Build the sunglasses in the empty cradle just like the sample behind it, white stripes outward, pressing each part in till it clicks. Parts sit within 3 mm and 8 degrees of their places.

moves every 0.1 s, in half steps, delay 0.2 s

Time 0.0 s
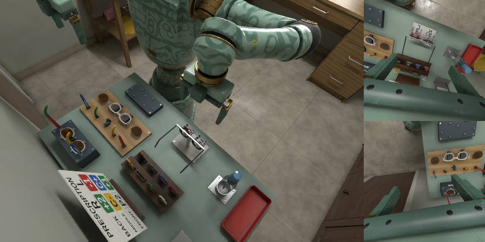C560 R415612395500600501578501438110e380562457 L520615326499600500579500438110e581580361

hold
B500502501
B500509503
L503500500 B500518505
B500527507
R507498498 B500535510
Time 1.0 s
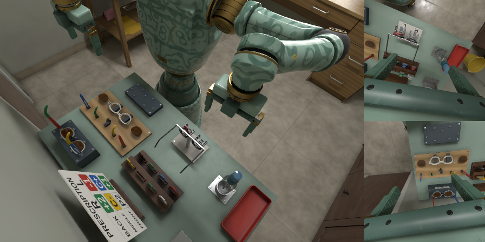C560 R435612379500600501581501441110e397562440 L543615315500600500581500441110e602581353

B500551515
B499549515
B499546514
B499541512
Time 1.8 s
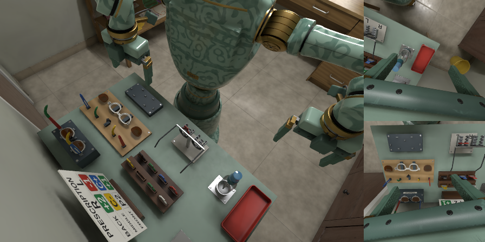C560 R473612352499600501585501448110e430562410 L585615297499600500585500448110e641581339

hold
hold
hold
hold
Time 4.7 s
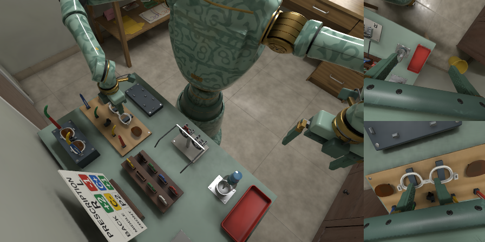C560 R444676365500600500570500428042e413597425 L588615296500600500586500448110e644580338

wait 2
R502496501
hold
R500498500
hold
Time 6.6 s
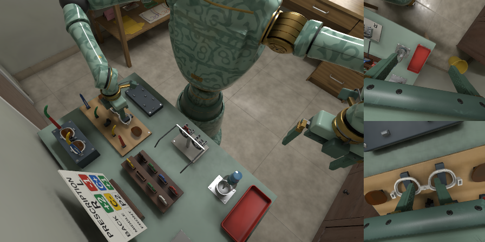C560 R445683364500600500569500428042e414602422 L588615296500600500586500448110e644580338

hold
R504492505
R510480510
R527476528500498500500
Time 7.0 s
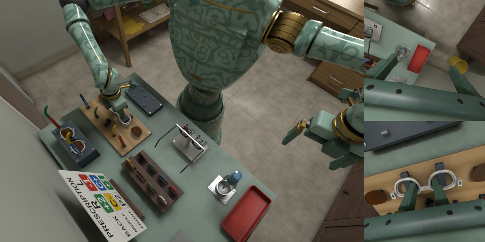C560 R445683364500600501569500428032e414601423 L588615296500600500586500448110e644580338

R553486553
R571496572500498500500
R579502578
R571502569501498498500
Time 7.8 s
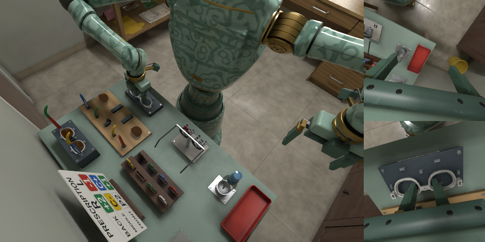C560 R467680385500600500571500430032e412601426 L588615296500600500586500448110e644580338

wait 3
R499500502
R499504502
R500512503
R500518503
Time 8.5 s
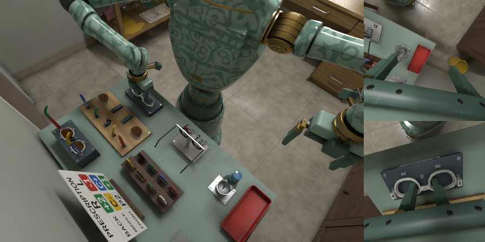C560 R467680386500600500572500430032e412602426 L588615296500600500586500448110e644580338

R500516500
R500510500
hold
R500502500500500500510
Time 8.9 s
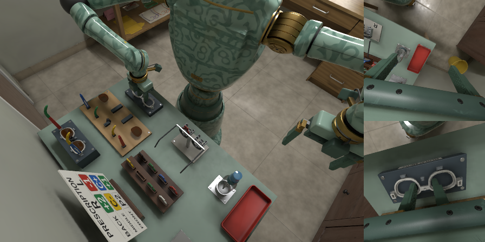C560 R467684386500600500572500430032e413604425 L588615296500600500586500448110e644580338

R500502500500500500508
hold
hold
R500498500
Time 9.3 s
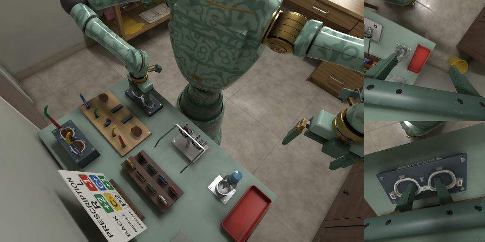C560 R467684386500600501572501430041e413604425 L588615296500600500586500448110e644580338

R497484500500502500500
R488470499500506500518
R466472499500518500500
R442482496500528500500
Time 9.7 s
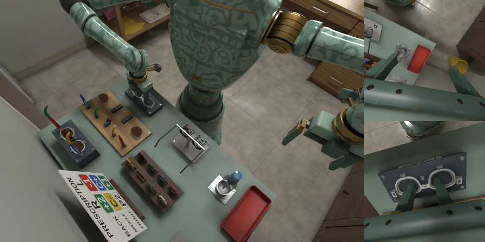C560 R466681385500600501570501429059e412602426 L588615296500600500586500448110e644580338

R430492497500534500500
R428494496500534500500
R429496494500534500500
R429496494500534500500
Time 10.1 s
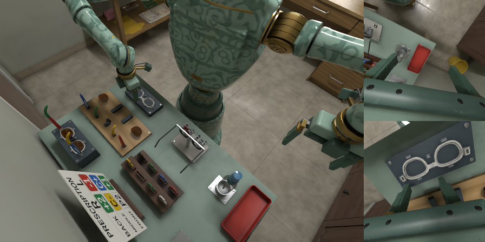C560 R452678385500600501552500415058e409600437 L588615296500600500586500448110e644580338

R428496496499534502500
R430496497499536502500
R430496497499536502500
R432496496500534500500
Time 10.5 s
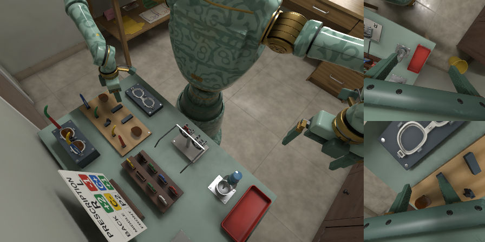C560 R439678384500600500531500405058e408600443 L588615296500600500586500448110e644580338

R444496498502526501500
R460498497502520501500
R478498499
R493498500
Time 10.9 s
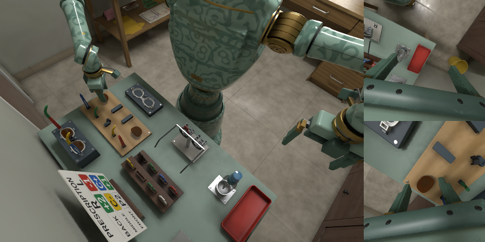C560 R425677383500600501508501400058e407600448 L588615296500600500586500448110e644580338

R500498500499500502500
hold
hold
R502512501
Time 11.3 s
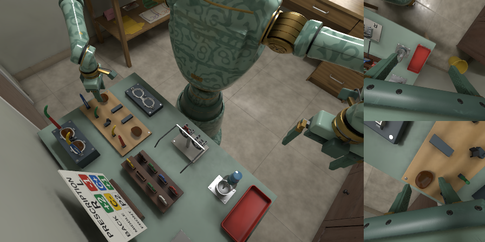C560 R424677382500600500506500400058e407600449 L588615296500600500586500448110e644580338

R504522501
R503526500498500499500
R502522501
R502512501
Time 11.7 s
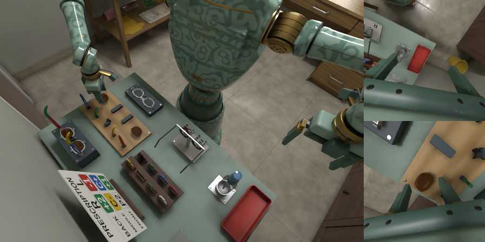C560 R425681382500600500506500400058e407601448 L588615296500600500586500448110e644580338

R502504501
R500500500
R500500500500500500481
hold
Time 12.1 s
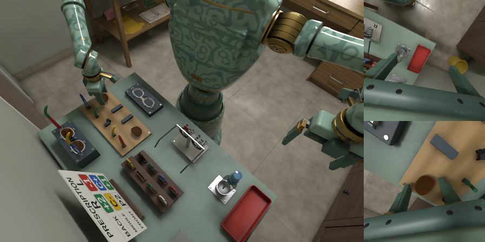C560 R425683382500600500506500400058e407602448 L588615296500600500586500448110e644580338

hold
hold
R502496501
R506486502
R515476504
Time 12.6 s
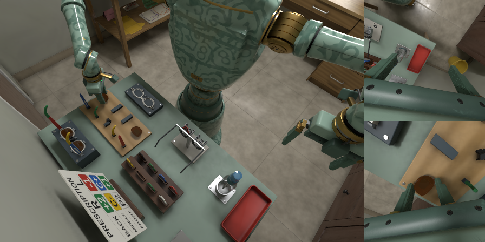C560 R425682382500600500506500400044e407602448 L588615296500600500586500448110e644580338

R546480512
R575488520
R593496526
R599500525
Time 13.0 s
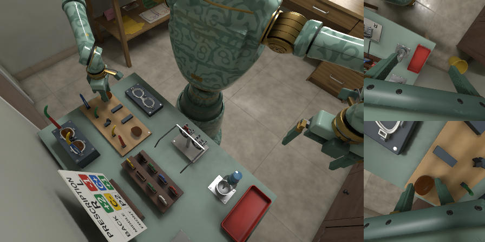C560 R434679385500600500506500400044e407601448 L588615296500600500586500448110e644580338

R601502526
R595502524
R574500521
R552500514
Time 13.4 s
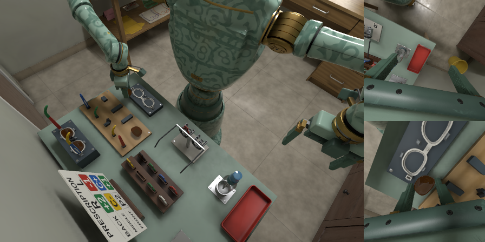C560 R455679390499600500506500400044e408604441 L588615296500600500586500448110e644580338

R527500508
hold
hold
hold
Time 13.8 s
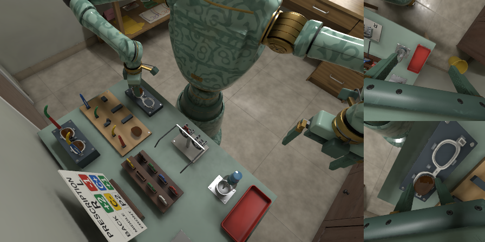C560 R462679392500600500506500400044e409605437 L588615296500600500586500448110e644580338

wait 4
R497502500
R497504500500502500500
R499512502
R500516503
R502514501
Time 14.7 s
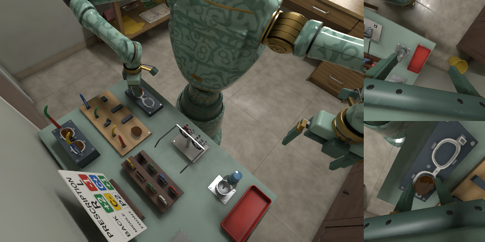C560 R461680392500600500505500400044e409606438 L588615296500600500586500448110e644580338

R500510500
hold
R500504500500500500510
R500504500500500500508
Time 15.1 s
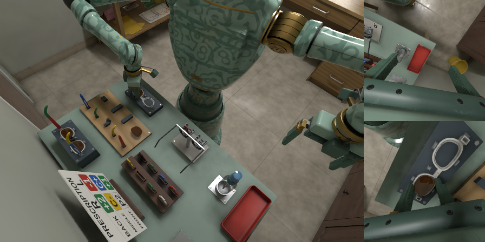C560 R461683392500600500505500400044e409607437 L588615296500600500586500448110e644580338

hold
hold
R500502500
R500494500
R500488500
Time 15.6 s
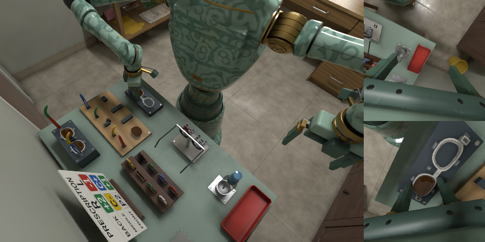C560 R461683392500600500505500400053e409607437 L588615296500600500586500448110e644580338

R499488502
hold
hold
R500500500500500500462
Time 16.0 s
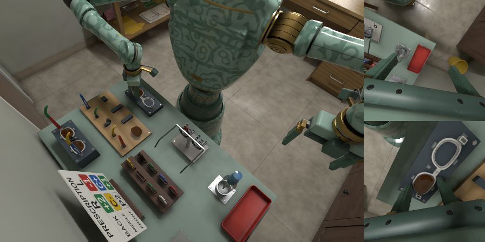C560 R461681392500600500505500400052e409606438 L588615296500600500586500448110e644580338

hold
hold
R502498501
R502500501
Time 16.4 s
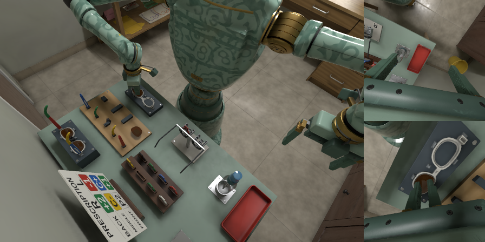C560 R461681392500600500505500400014e409606438 L588615296500600500586500448110e644580338

R500504500
R500512500
R499518502
R500524503
R500526503
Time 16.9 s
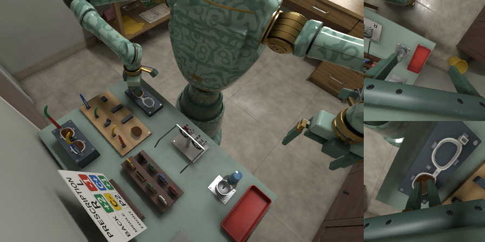C560 R461682392500600500505500400014e409606437 L588615296500600500586500448110e644580338

hold
hold
hold
R499504502
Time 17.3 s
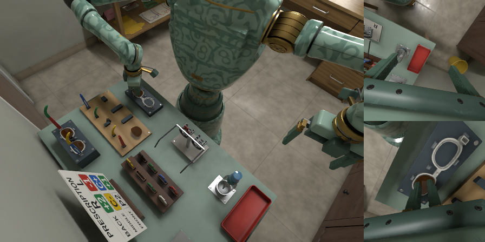C560 R461682392499600500505500400014e409607437 L588615296499600500586500448110e644580338

R499486494501494498540
R503476467498470499540
R507476438498446499537
R509486419500432500500
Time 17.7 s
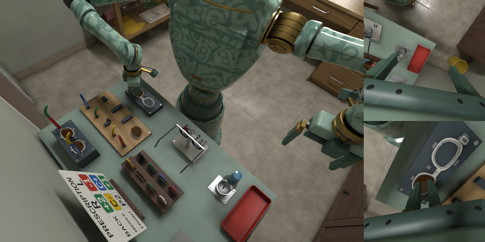C560 R461680391500600501510501400037e410605435 L588615296500600500586500448110e644581338

R506494412500426500500
R506496412500424500500
R508496413497424500500
R508498413497424500500
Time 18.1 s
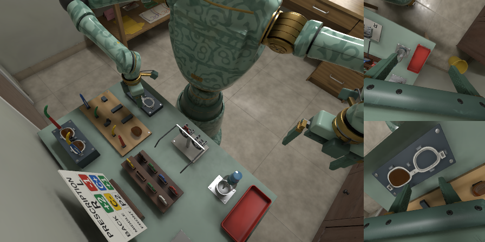C560 R462678373500600501557501418059e415600419 L588615296500600500586500448110e644580338

R508498413499424502500
R508498416500426500500
R506498422498432499500
R505498441497446500500
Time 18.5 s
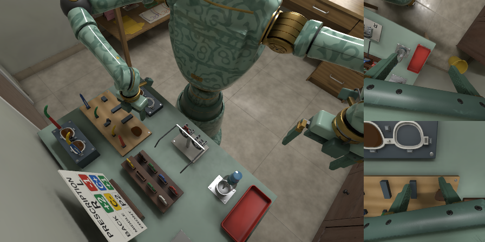C560 R464678354500600501592501461059e424597405 L588615296500600500586500448110e644580338

R502498461497464500500
R502498481499482502500
hold
hold
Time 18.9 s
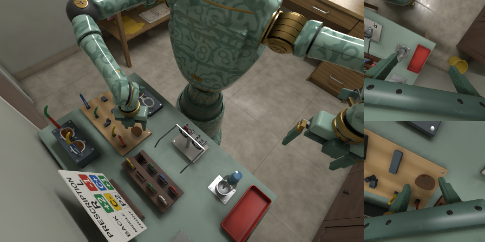C560 R465677343500600501600500495059e429597399 L588615296500600500586500448110e644580338

hold
hold
R500512500
R500522500
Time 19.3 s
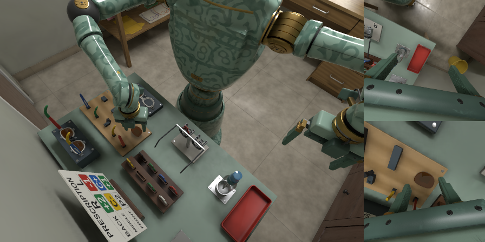C560 R465677343499600500600501496059e429597399 L588615296500600500586500448110e644580338

R499524502
R499520502
R502512501
hold
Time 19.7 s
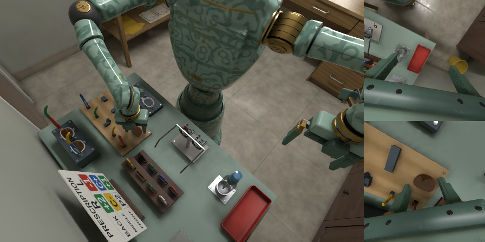C560 R465682343499600501600501496059e430599399 L588615296500600500586500448110e644580338

hold
R499500502500500500481
hold
hold
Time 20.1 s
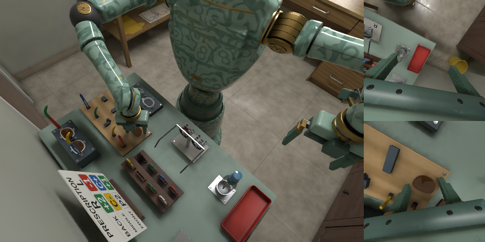C560 R465683343500600500600501496048e430600399 L588615296500600500586500448110e644580338

hold
R502496501
R501486506
R504476515
R511478546
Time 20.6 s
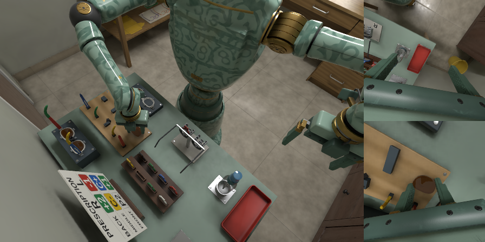C560 R465682343499600501600501496044e429599399 L588615296500600500586500448110e644580338

R519488577
R521496594
R522500600501500498500
R524502601
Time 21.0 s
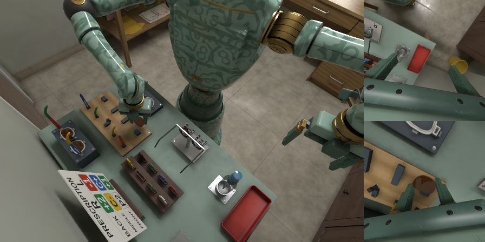C560 R468679357499600500600501496044e424596406 L588615296500600500586500448110e644580338

R523500595
R518500576
R513500552
R507502528
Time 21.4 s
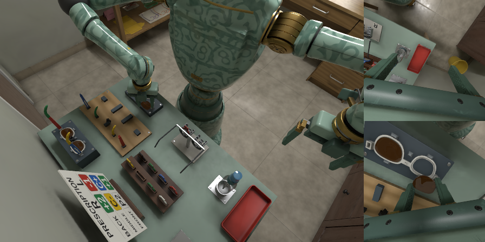C560 R472679375500600500600500496044e419595412 L588615296500600500586500448110e644580338

hold
hold
hold
R500500503
R499502504
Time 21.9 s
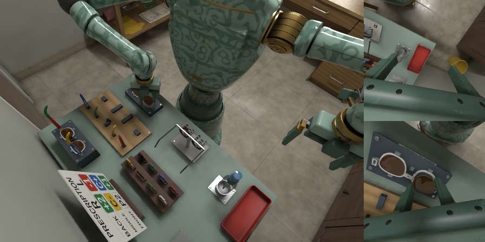C560 R473679379500600500600500496044e418596414 L588615296500600500586500448110e644580338

R498506503
R499510502
R500512500
R502512501
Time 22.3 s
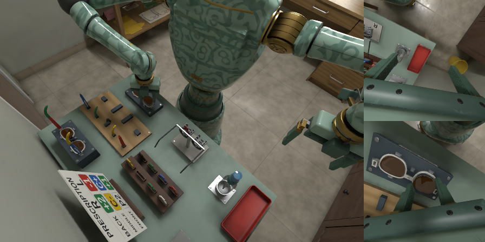C560 R473681380500600500600500496044e417596415 L588615296500600500586500448110e644580338

R502510501
R500508500
hold
R500504500500500500510
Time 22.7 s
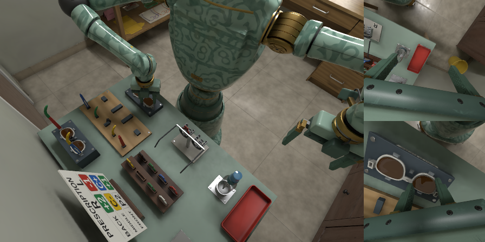C560 R473683380500600500600500496044e418598414 L588615296500600500586500448110e644580338

R500504500501500498507
hold
hold
R499502502
